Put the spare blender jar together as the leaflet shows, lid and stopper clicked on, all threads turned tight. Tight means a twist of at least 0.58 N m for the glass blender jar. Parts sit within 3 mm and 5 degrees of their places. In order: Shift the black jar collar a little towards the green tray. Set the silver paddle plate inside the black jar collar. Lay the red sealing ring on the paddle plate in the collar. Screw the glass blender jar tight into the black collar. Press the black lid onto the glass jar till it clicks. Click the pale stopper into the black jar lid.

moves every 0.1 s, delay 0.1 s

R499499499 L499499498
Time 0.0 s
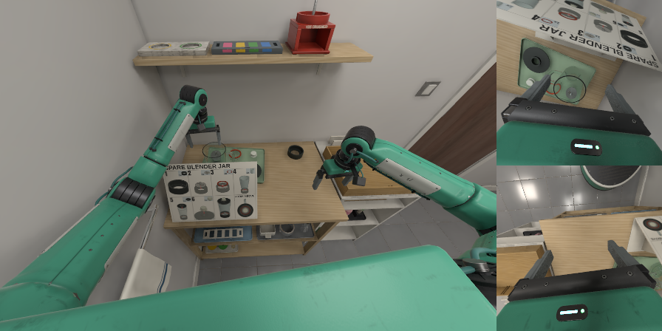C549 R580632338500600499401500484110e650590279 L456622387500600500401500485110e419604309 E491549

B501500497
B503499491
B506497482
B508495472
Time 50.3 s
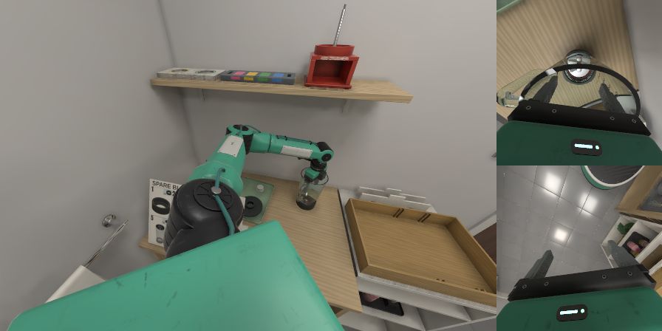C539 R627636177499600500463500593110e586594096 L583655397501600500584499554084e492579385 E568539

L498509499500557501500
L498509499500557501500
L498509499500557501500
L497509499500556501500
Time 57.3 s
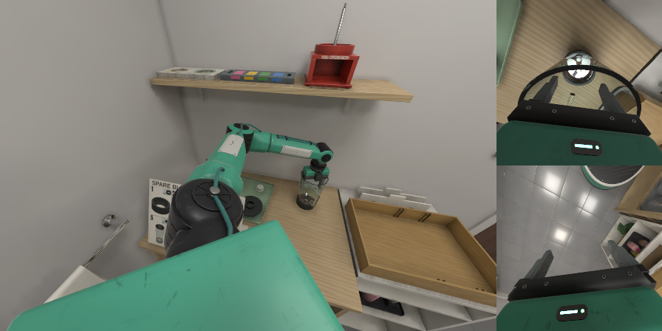C539 R627635177499600500463500593110e586594095 L583656397501600500600499504083e492578385 E568539

L498505499500503502500
hold
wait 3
L498507499
L498510499500501501500
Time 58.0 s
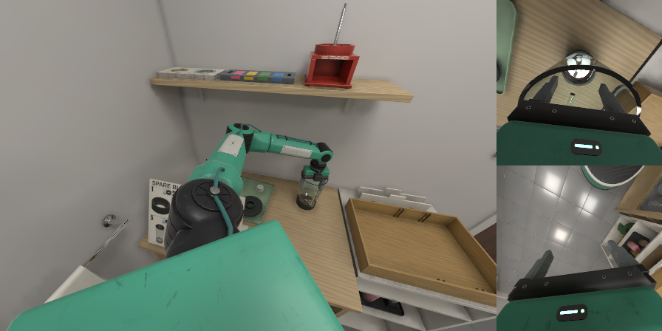C539 R627635177499600500463500593110e586594095 L583656397501600500600499496083e493578385 E568539

L498513499500504501500
L498516499500508502500
L498519499500510502500
L498522499500510501500
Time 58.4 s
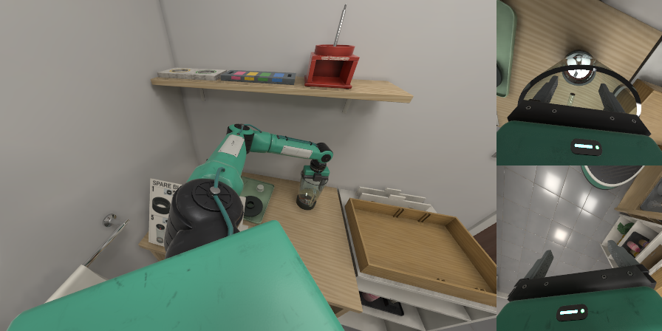C539 R627635178499600500463500593110e587594096 L584656398501600500599499490083e494578386 E568539

L498523499500510501500
L497524499500511502500
L497525499500511502500
L497525499500511502500
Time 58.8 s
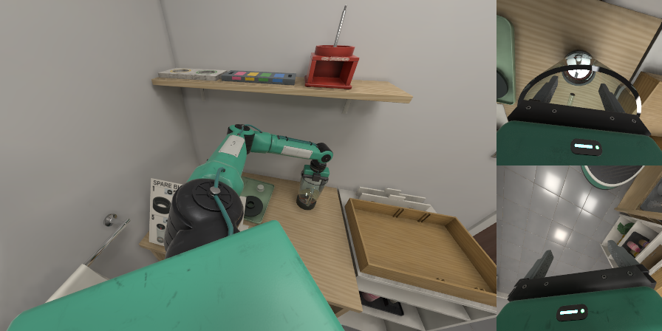C539 R628636178499600500463499593110e587594097 L584656399502600500597498477083e494579386 E568539

L497526499500512502500
L497526499500512502500
L497525500500512501500
L497525500499512501500
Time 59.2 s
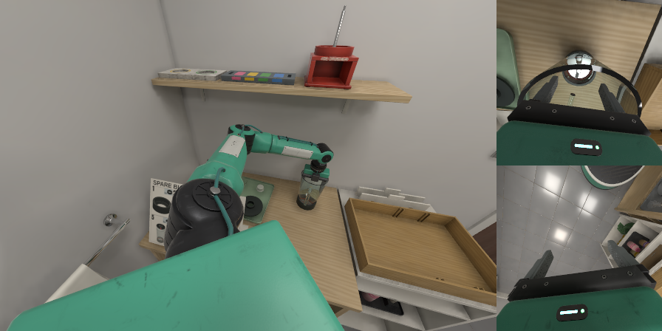C539 R628636178499600500463499593110e587594097 L584656399501600500593499464082e495579387 E568539

L496525500499509501500
hold
hold
hold
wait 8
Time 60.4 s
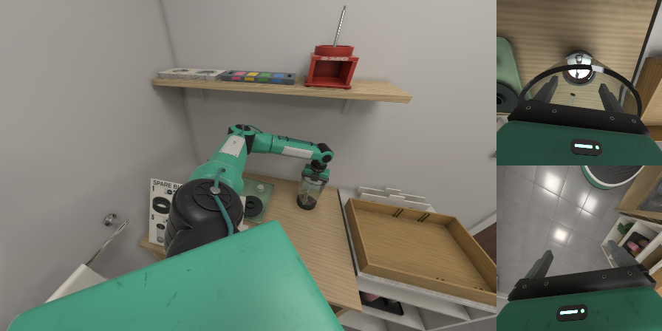C539 R628636178499600500463499593110e587594097 L584656398501600500591499458083e495579387 E568539

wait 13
L498506502499502501486
L496509501499503501500
L496506500
L495501498
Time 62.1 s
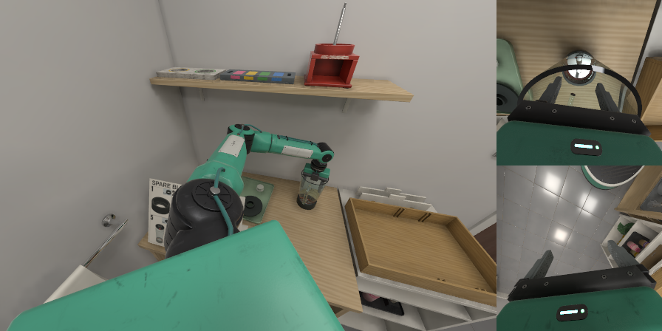C539 R627635178499600500463500593110e586594096 L584656397501600500590499456069e493578385 E568539

L496491499
L497479499
L498464499
L499456499
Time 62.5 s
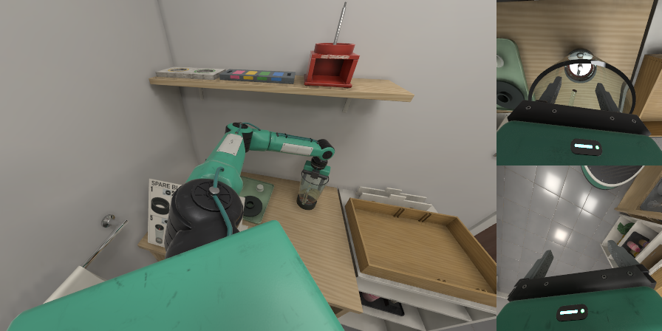C539 R627635177499600500463500593110e586594095 L582650397500600499589500455069e492577385 E568539

L500454499
L499457499
L492465499500500501500
L482474498e486487502
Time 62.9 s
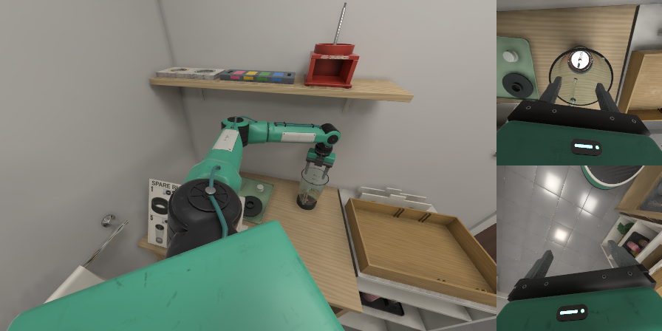C539 R627635177499600500463500593110e586594095 L582632397500600499589499455069e489572386 E568539

L466484496
L452493494500499500500
L441503492500498500500
L435511490500497500504
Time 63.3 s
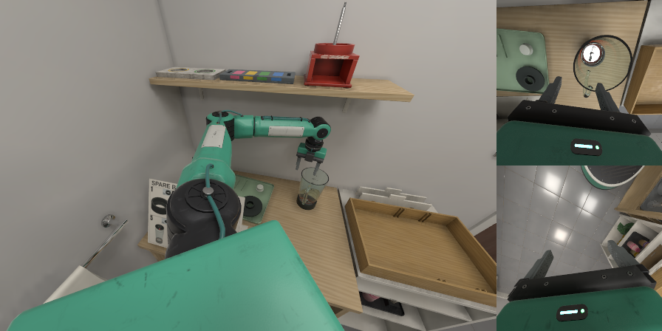C539 R627635177499600500463500593110e586594095 L567627395500600500590500456069e476567386 E568539

L434518490499497500500
L436524490499497501500
L438530492
L441534493
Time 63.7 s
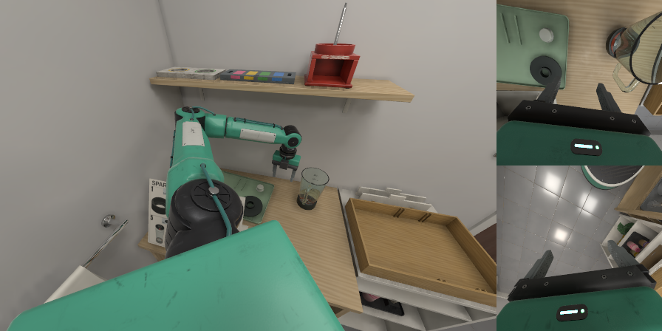C539 R627635177499600500463500593110e586594095 L540635391499600500592500460073e452561382 E568539

L444536494
L446537495
L453535496e480490489
L461531497e486493492
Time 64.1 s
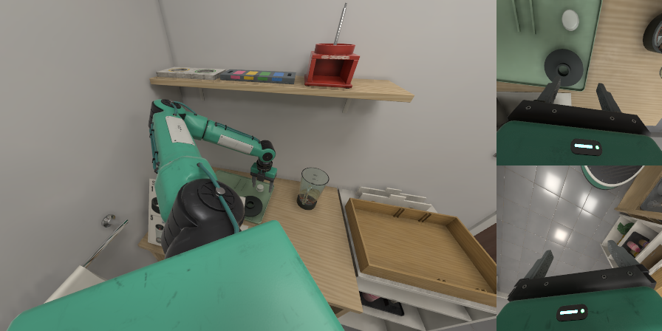C539 R627635177499600500463500593110e586594095 L517651389499600499592501460073e437554375 E568539

L470527497e491495495
L476524498
L485519498
L491513499
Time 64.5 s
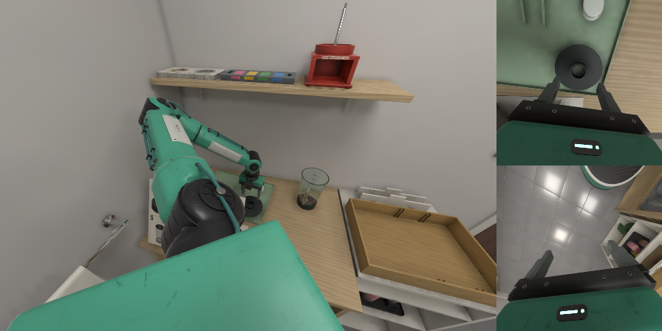C539 R627635177499600500463500593110e586594095 L506663388499600499592501460073e433552373 E568539

L496509499
L498506499
hold
hold
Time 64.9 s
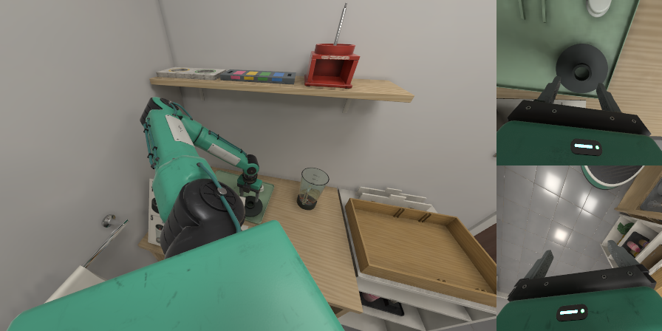C539 R627635177499600500463500593110e586594095 L504666388499600499592501460073e434552373 E568539

hold
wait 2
L502508499
L503517499
L503523499
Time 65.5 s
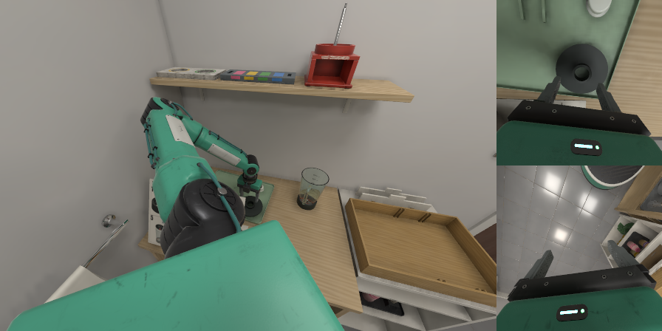C539 R627635177499600500463500593110e586594095 L505667388499600499592501460073e435553374 E568539

L502524500
L501520499
L500513499
L500507499
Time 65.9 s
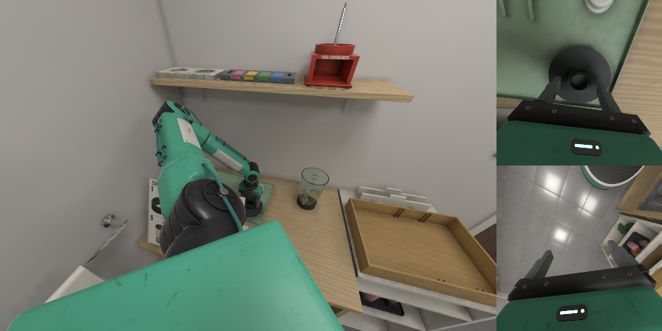C539 R627635177499600500463500593110e586594095 L506677388499600499592501460073e441557377 E568539

L499504499500500500460
L499502499500500500460
L499501500500500500460
L499500500500500500460
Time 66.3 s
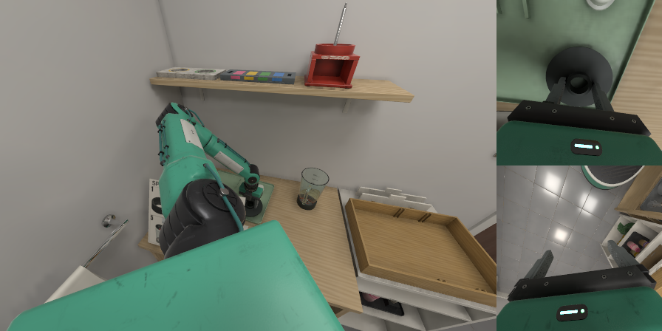C539 R627635177499600500463500593110e586594095 L506680388499600499592501460049e442558378 E568539

L499500500500500500490
L500500499500500500490
L500500499500500500490
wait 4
L499490499
L500478499
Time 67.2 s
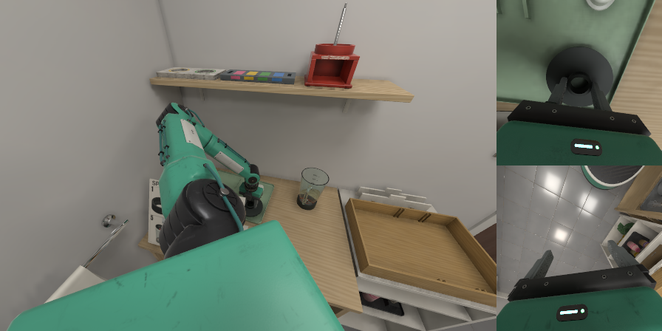C539 R627635177499600500463500593110e586594095 L506680388499600499592501460048e442558378 E568539

L506464499500502500500
L515455496500505499500
L526448495500510499500e491497495
L536446494500513500500e500504500
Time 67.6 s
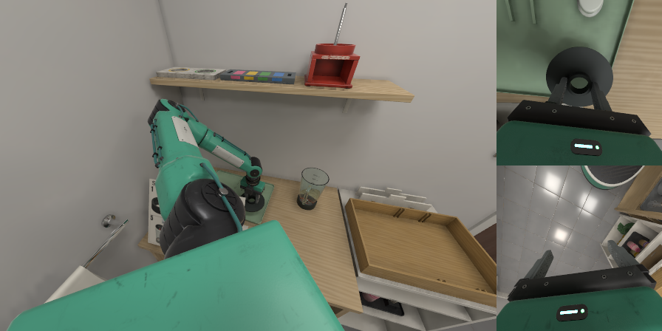C539 R627635177499600500463500593110e586594095 L509667388499600499590500457048e437554375 E568539

L544447495500511500500e509509505
L547450496500507500500
L549452497
L551453498500501500500
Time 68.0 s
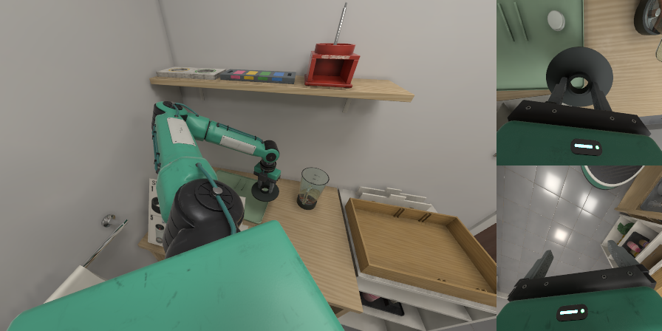C539 R627635177499600500463500593110e586594095 L526644386499600500583500444048e440556377 E568539

L553456500500501500500
L555460502
L558467504e555513515
L559475507500501499500e559509512
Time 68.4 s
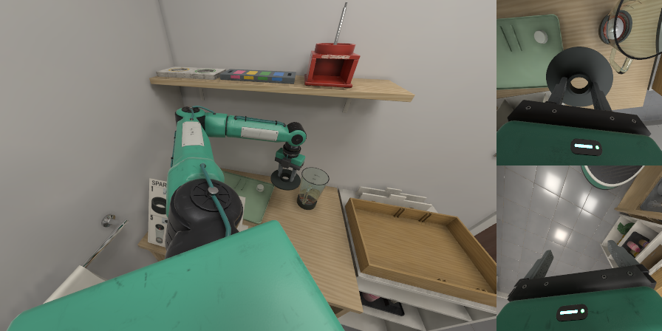C539 R627635177499600500463500593110e586594095 L548626386499600499582500442048e456562383 E568539

L555485509
L548494510
L537502509
L528507507
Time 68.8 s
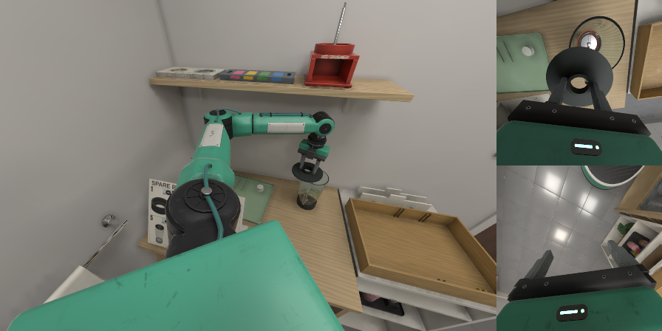C539 R627635177499600500463500593110e586594095 L571619390499600499581500442048e478566387 E568539

L518511505
L510511503
L503509501
L500505499501500500500
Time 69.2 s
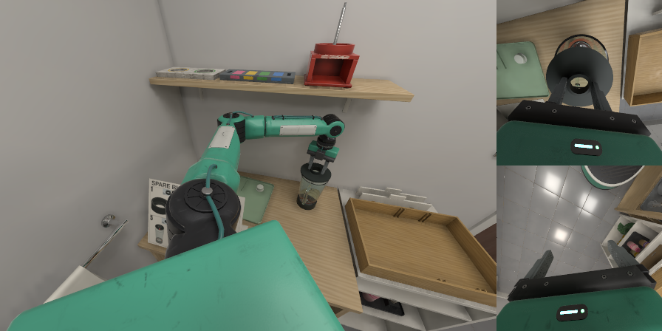C539 R627635177499600500463500593110e586594095 L580623392500600499581500442048e487568386 E568539

L499502499
L499500499
hold
hold
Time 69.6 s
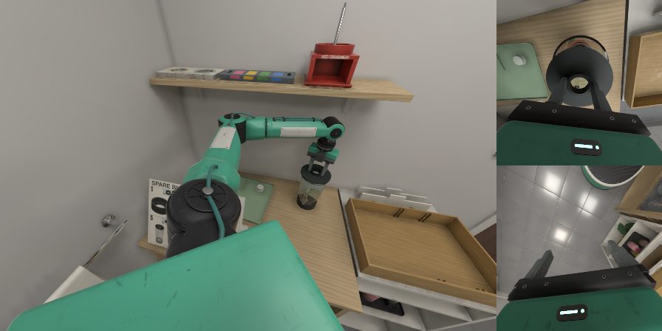C539 R627635177499600500463500593110e586594095 L581625392500600500581500442048e487569386 E568539

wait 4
L498499500
hold
hold
hold
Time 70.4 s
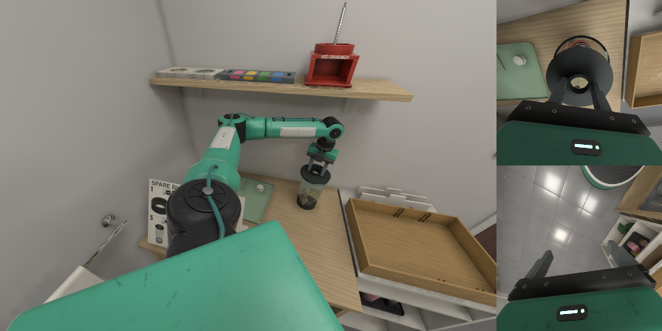C539 R627635177499600500463500593110e586594095 L580625393500600500581500442048e487569386 E568539

L504501506
L508504512
L507510511
L503513506
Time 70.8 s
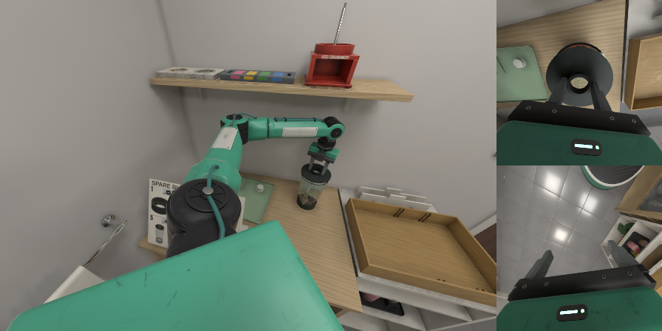C539 R627635177499600500463500593110e586594095 L583627396499600500581500442048e489570386 E568539

L500512502
L499508500
L499506499
L499505499
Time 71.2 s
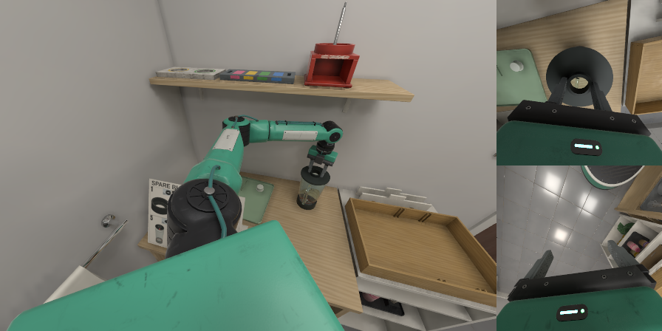C539 R627635177499600500463500593110e586594095 L583632397500600500581500442048e490571386 E568539

L499506499
L499508499
L499509499
L499510499
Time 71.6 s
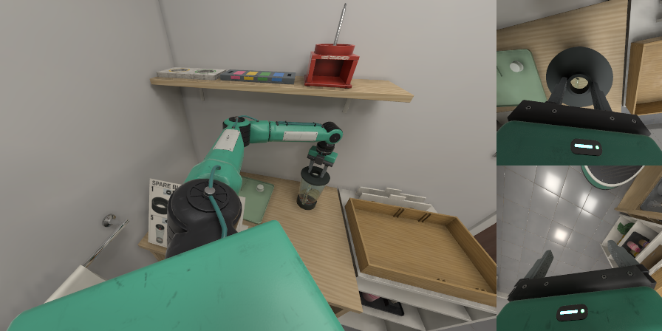C539 R627635177499600500463500593110e586594095 L584632397500600500581501442048e491572386 E568539

hold
hold
L498503500
L498497500
L498496499
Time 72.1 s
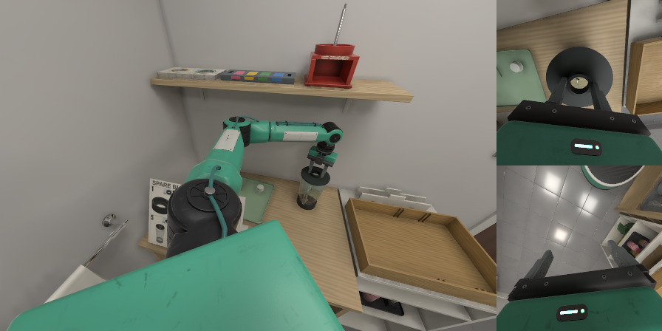C539 R627635177499600500463500593110e586594096 L584632397500600501581500442048e491572387 E568539

hold
hold
L499496499
hold
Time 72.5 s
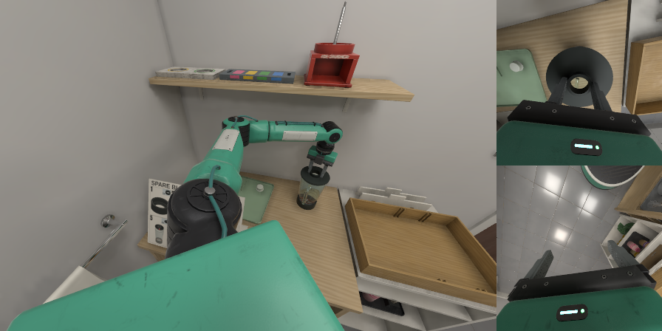C539 R627635177499600500463500593110e586594095 L583632397500600500581500442048e490571386 E568539

hold
L499498499
hold
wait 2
L499499499
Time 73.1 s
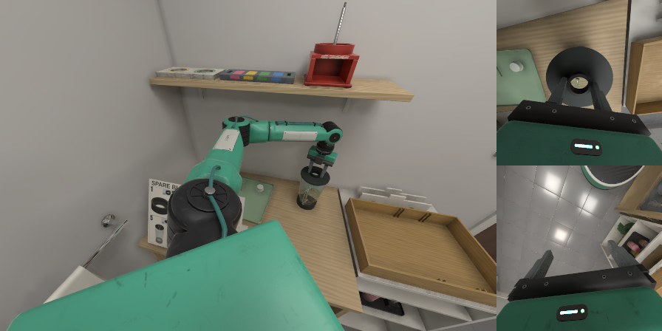C539 R627635177499600500463500593110e585594095 L583632397500600500581500442048e490572386 E568539

hold
hold
hold
L499499499500500500518
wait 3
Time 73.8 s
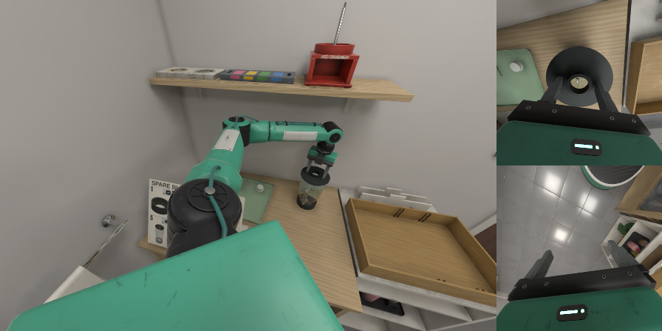C539 R627635177499600500463500593110e586594095 L583632397499600500581500442066e490572386 E568539

L499496500
L499487500
L498477500
L495474500
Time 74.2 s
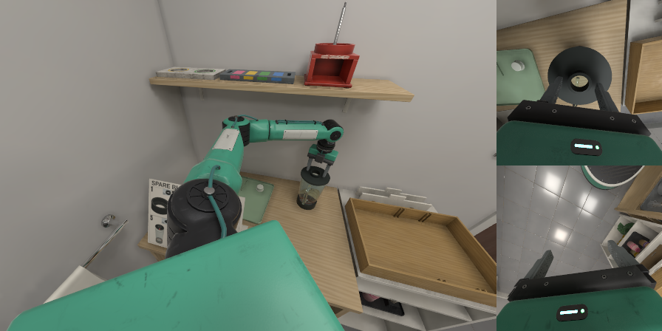C539 R627635177499600500463500593110e586594095 L583629397499600500581500442066e490571386 E568539

L491477501500498500500
L484485503500490500500
L475494506500480500500
L463503509500470500500
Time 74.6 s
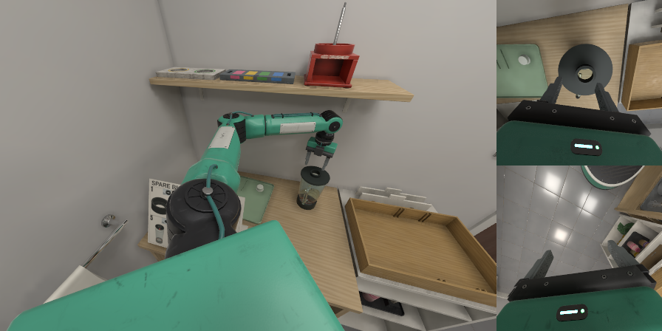C539 R627635177499600500463500593110e586594095 L578621398500600500587500450066e487569387 E568539

L455507512500464500496
L455510513500464500500
L459512513500468500500
L462517515500473500500
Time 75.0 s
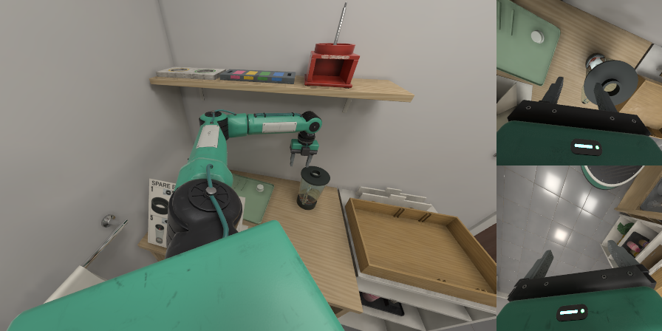C539 R627635177499600500463500593110e586594095 L561624403500600500600500497062e471567386 E568539

L461523519500477500500
L457531522500482500500
L453537523500486500500
L452541520501491500500
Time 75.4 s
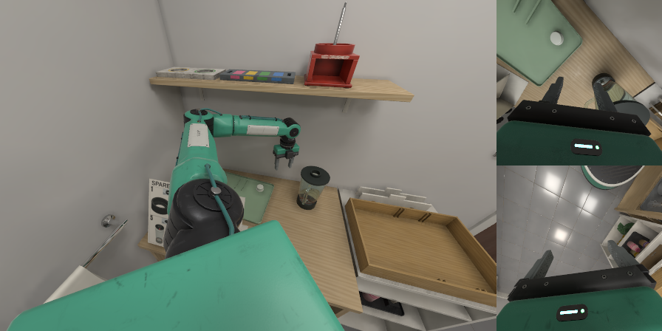C539 R627635177499600500463500593110e586594095 L544636412500600499596500528062e458564384 E568539

L455542515501495500500
L461540510500497500500
L467536507500498500500
L475531504
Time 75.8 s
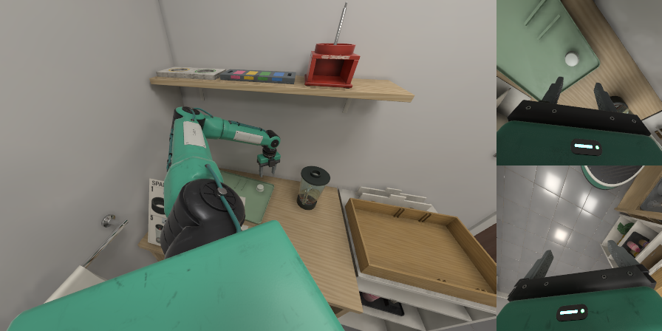C539 R627635177499600500463500593110e586594095 L527654418500600499593500536062e450561381 E568539

L482525503
L489518502
L494513500
L497508499
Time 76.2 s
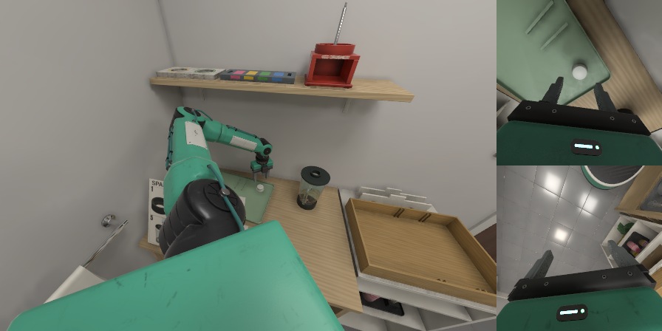C539 R627635177499600500463500593110e586594095 L520664419500600500593500536062e449562381 E568539

L499505499
hold
hold
hold
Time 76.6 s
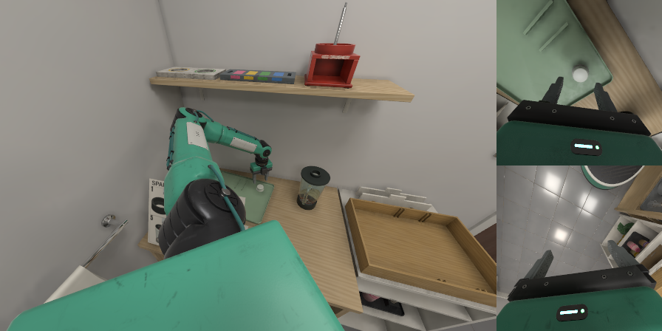C539 R627635177499600500463500593110e586594095 L520666419500600500593500536062e450562381 E568539

hold
L499499499
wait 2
L500500499
L501508499
L501518500
L501525500
L500526500
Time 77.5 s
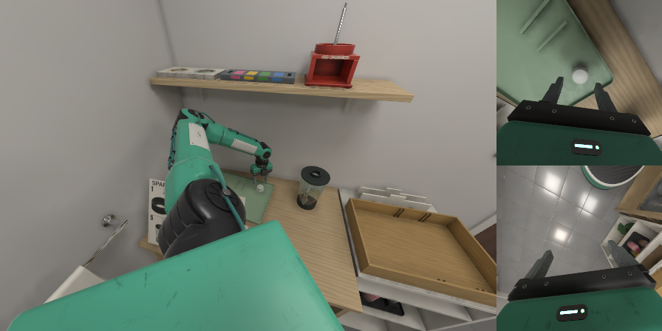C539 R627635177499600500463500593110e586594095 L521670420500600500593500536062e452564382 E568539

L500521499
L500514499
L499508499
L499504499500500500460
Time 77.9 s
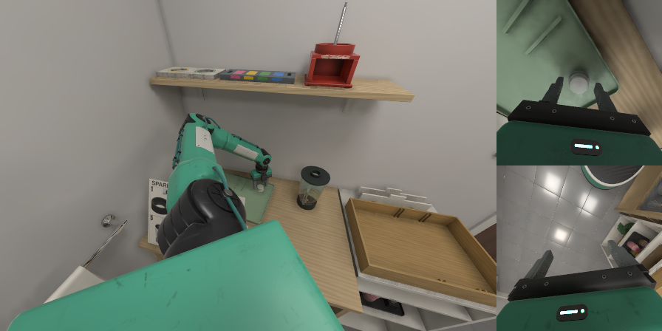C539 R627635177499600500463500593110e586594095 L521680420500600500593500536062e456568382 E568539

L500501499500500500460
L500500499500500500460
L499499499501500500490
L499499499501500500490
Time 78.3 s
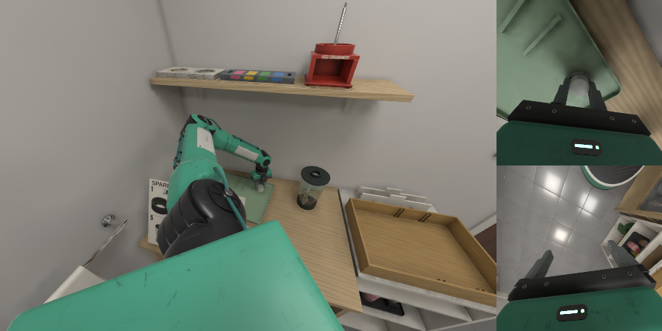C539 R627635177499600500463500593110e586594095 L521681420500600499593500536036e457569383 E568539

L499500499500500500490
hold
hold
hold
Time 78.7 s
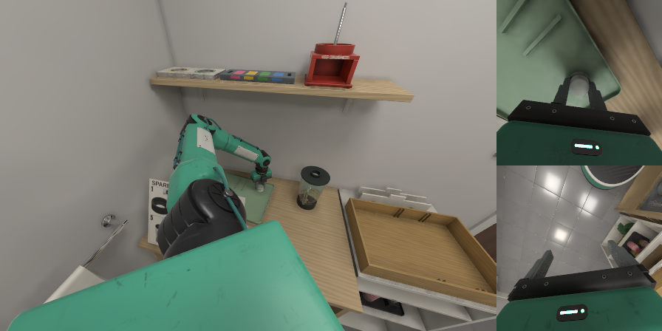C539 R627635177499600500463500593110e586594095 L521681420500600500593500536036e457569383 E568539

hold
L500489499
L501478499
L505466497
L511458494
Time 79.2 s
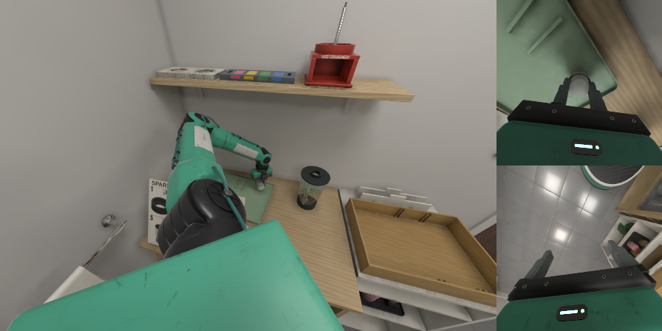C539 R627635177499600500463500593110e586594095 L521675420500600500593500536036e455567382 E568539

L521450490
L530446487
L536445484
L538446483
